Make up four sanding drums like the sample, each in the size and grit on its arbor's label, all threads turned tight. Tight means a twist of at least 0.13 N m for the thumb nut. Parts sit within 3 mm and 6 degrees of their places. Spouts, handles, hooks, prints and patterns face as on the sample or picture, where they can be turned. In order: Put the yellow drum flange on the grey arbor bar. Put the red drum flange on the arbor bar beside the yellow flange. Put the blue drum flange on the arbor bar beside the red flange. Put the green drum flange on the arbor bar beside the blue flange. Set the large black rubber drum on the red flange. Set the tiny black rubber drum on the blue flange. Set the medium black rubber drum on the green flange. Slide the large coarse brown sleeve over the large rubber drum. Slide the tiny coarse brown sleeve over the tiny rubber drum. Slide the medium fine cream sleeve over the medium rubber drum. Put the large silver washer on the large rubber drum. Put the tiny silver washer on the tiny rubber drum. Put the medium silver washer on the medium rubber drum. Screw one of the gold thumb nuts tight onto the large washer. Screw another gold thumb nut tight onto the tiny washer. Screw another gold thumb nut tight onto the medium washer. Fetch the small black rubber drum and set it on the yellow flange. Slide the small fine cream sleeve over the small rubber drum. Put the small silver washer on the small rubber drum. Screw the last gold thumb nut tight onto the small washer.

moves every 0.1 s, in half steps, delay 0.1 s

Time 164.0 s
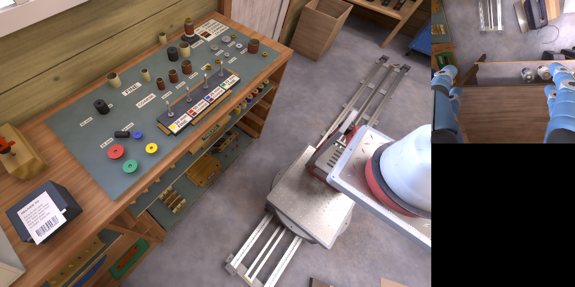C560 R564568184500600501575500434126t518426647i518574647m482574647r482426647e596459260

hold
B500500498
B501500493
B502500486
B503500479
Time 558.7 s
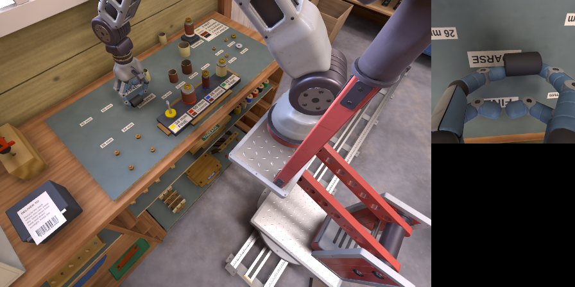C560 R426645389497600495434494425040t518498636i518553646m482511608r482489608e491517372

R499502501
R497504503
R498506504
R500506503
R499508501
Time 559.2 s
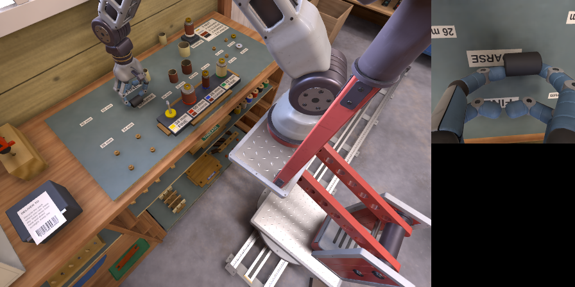C560 R425646390497600495434494425040t518498636i518553646m482511608r482489608e491517372

R500508500
R500506500
R500504500
R500504500
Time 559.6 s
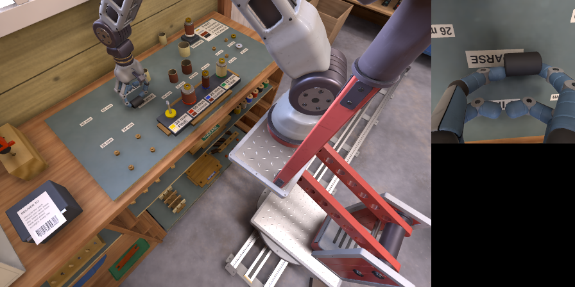C560 R425648390497600495434494425040t518498636i518553646m482511608r482489608e490518372

hold
hold
Rt500496500i500506500
Rt500489501i500508500
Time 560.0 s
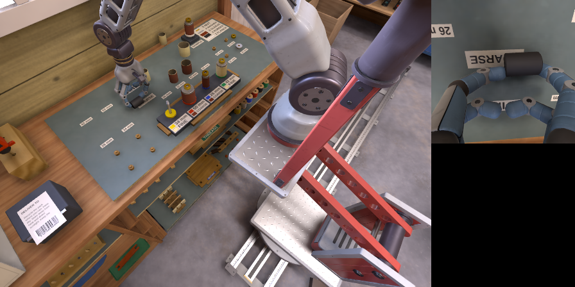C560 R425648390497600495434494425040t518498636i518553646m482511608r482489608e490518372

Rt500490500i500508500
R500502500t500490500i500507500
Rt500498500
Rt500501501i500501500
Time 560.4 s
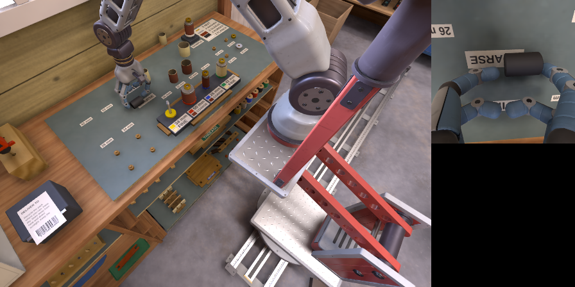C560 R425648390497600495434494425059t518487636i518562646m482511608r482489608e490518372

Rt500503500
hold
hold
R500488500t500501500
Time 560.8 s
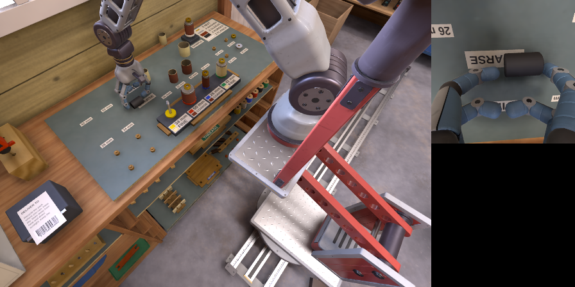C560 R425648390497600495434494425059t518488636i518563646m482511608r482489608e490518372

R500474500t500501500
R500454500
R499444499
R500442500
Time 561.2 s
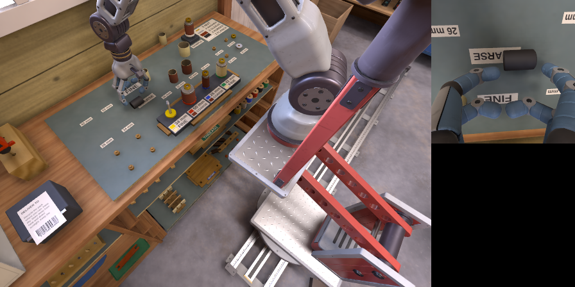C560 R425642390497600495434494425058t518489636i518563646m482511608r482489608e492516372

R500452500
R500466500
R500482500
R499494501
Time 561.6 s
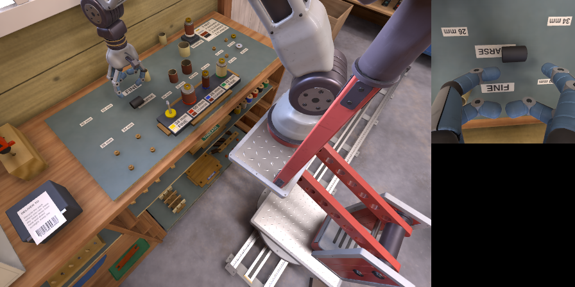C560 R425633390497600495434494425058t518489636i518563646m482511608r482489608e497511370

R500498500
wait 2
Rt500500499m500500501r500500501
Rt500493504i500501500m500503511r500497511
Rt500476511i500505501m500520531r500480531
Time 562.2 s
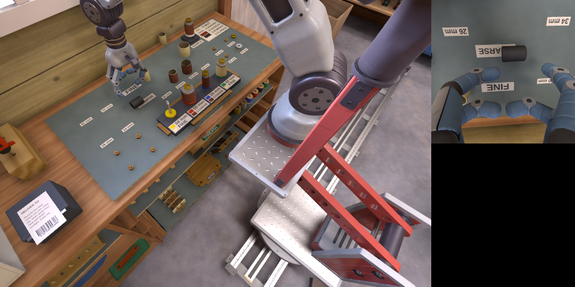C560 R425632390497600495434494425058t518489636i518563646m482511609r482489608e497511370

Rt500455514i500508501m500546538r500454538
Rt500453507i500507500m500556526r500444526
Rt500460499i500506499m500541509r500459509
Ri500504500r500481500
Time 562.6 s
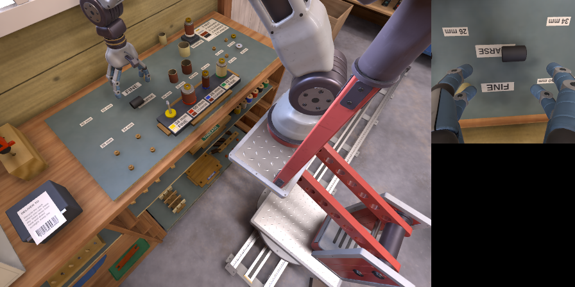C560 R425632390497600495434494425113t518442650i518571647m482560649r482440648e497511370

Rm500509499r500491499
Rm500505499r500495499
Rt500504500i500497500m500499499r500501499
R499498496501504499500t500508500i500494500m500493500r500506500
R499498493503512494500t500511500i500491500m500491500r500509500
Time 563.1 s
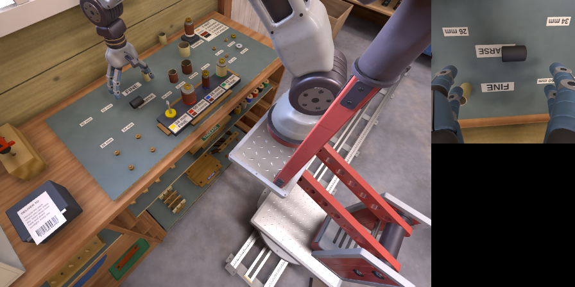C560 R425632390497600495434494425126t518427647i518574647m482572647r482428647e497511370

R499498487508534485500t500511500i500490500m500490500r500510500
R499498484515556478500t500508500i500490500m500490500r500511500
R497496481524570476500t500506500i500490500m500490500r500511500
R497496481532574476500t500504500i500489500m500490500r500511500
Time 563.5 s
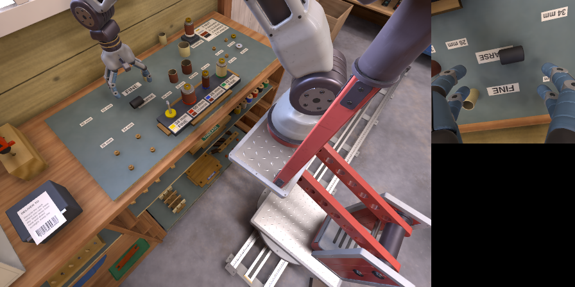C560 R425632388506600501419505442105t518441647i518562647m482560647r482440647e494512367

R497498479539574481500t500505500i500489500m500489500r500511500
R497498479548574484500t500506500i500489500m500489500r500511500
R498500477556574490500t500507500i500489500m500489500r500511500
R498504477561570496500t500508500i500489500m500489500r500511500
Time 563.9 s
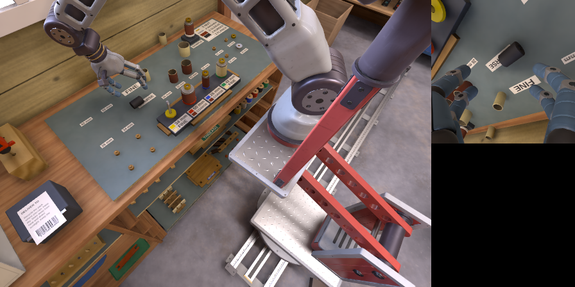C560 R425630384526594520404527497086t518447647i518549647m482548647r482453647e486519360

R498506480562562503500t500508500i500489500m500489500r500511500
R498510486561554507500t500508500i500489500m500489500r500512500
R499510490551542508500t500508500i500488500m500489500r500511500
R499510493539530508500t500509500i500495500m500494500r500505500
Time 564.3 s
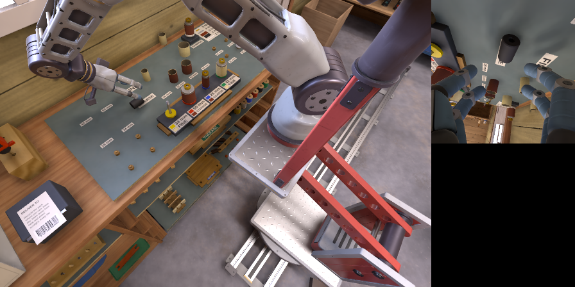C560 R425631381541580544415516550064t518457647i518536647m482535647r482466647e478528351

R500506497527520506500t500510500i500494500m500495500r500504500
R501504499514510504500t500510499
R500502500t500503499i500492498m500493498r500507498
Rt500510497i500482495m500482495r500517495
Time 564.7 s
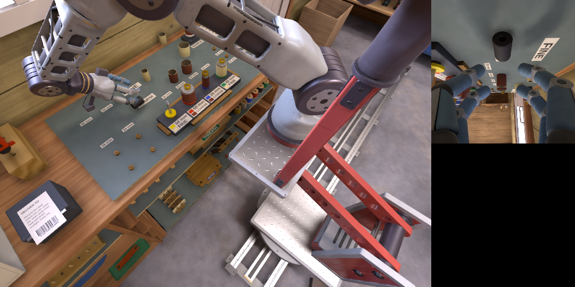C560 R425632380545572553424500565044t518468647i518528647m482528647r482472647e475533347

Rt500502500i500501500m500501500r500499500
Rt500505499i500497499m500497499r500503499
R500502500t500498501i500509502m500510502r500491502
R500512500t500499501m500506501
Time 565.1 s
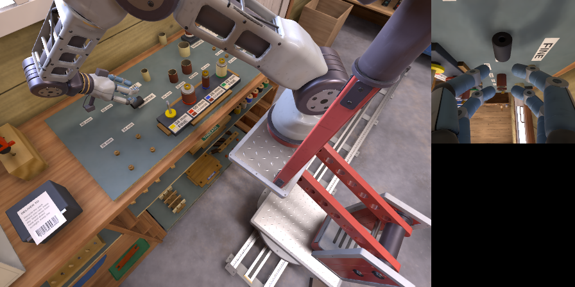C560 R425633380545572553424500565032t518474646i518522645m482521646r482479645e475534347

R500524500
R500534500
R500538500
R500536500
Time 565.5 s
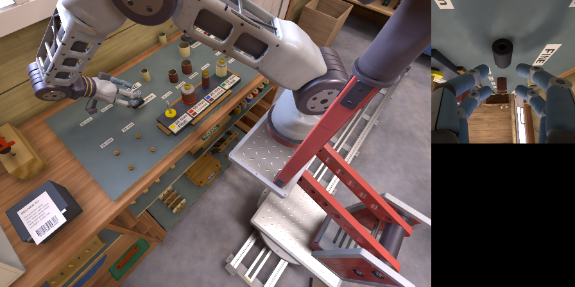C560 R425637380545572553424500565038t518473647i518526646m482527646r482474646e473536347

R500530500
R500520500
R500512500
hold
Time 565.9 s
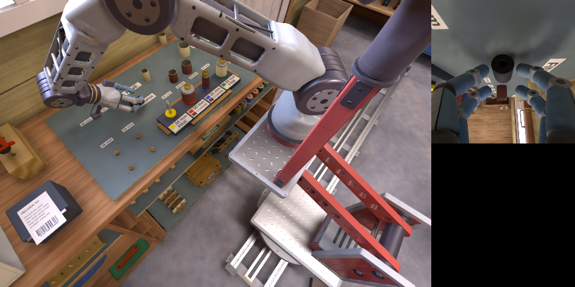C560 R425643380545572553424500565038t518473647i518526646m482527646r482474646e471540347

R500502500
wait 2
Rt500503500i500497500m500497500r500503500
Rt500507500i500494500m500493500r500506500
Rt500510500i500490500m500490500r500509500
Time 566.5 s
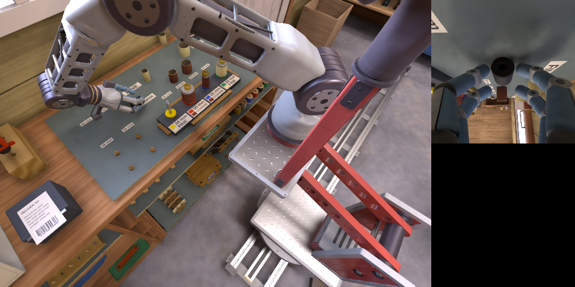C560 R425644380545572553424500565035t518474647i518525646m482526646r482475646e471540347

Rt500511500i500489500m500489500r500511500
Rt500502499i500496499m500497499r500503499
Rt500506496i500488495m500493496r500507496
Rt500511494i500481491m500488493r500512493
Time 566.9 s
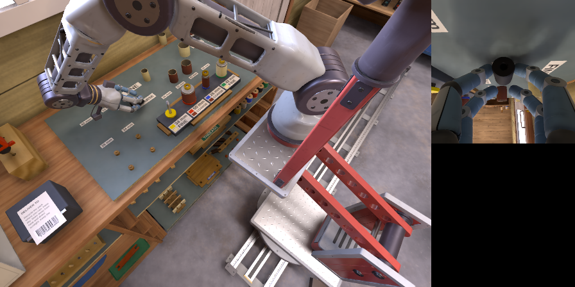C560 R425644380545572553424500565027t518479647i518522647m482516646r482484646e471540347

Rt500513494m500487494r500512494
Rt500515495i500481493m500490496r500510497
Rm500495499
hold
hold
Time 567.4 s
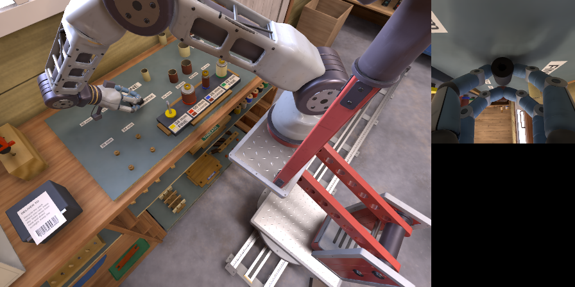C560 R425644380545572553424500565024t518480646i518520646m482506641r482494641e471540347

hold
R501488499
R504478499499500499500
R509472498492496494500
R513472496482490489500
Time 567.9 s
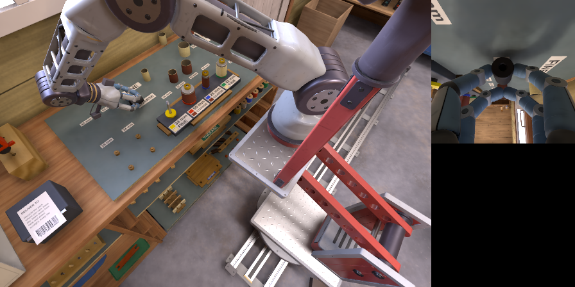C560 R426641380546572552424501565024t518480646i518520646m482506642r482494642e472539347

R519468494463482480500
R526468493446474473500
R529466493441470473500
R532466490443470476500
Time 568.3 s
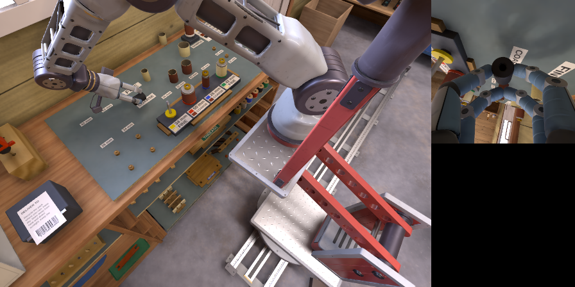C560 R431635378550578537418531548024t518480646i518520646m482506642r482494642e475532351

R533470492444470480500
R533472492444470483500
R533472492443470487500
R533472489442470490500
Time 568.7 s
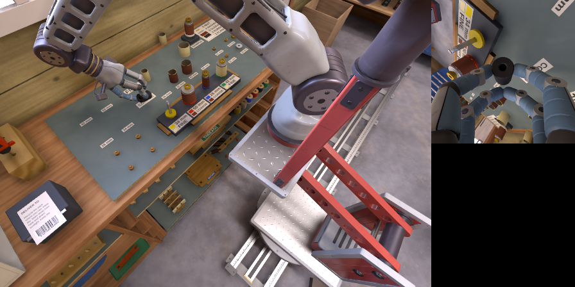C560 R438629376556582515417554511024t518480646i518520646m482506642r482494642e480525356

R534472490442470496500
R534474490441470497500
R536474492441470500500
R536478492439470504500
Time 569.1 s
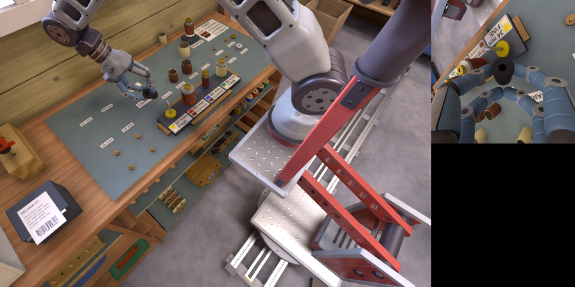C560 R445623373557582492421552469024t518480646i518520646m482506642r482494642e486520362

R537478491440472508500
R537480491440474511500
R536484489444478513500
R533492492450480510500
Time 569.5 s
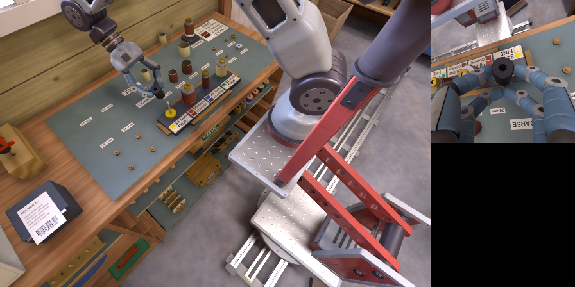C560 R453618370555577468428525436024t518480646i518520646m482506642r482494642e492515368

R524502494460486509500
R516508497470490506500
R509510498481494503500
R503510500
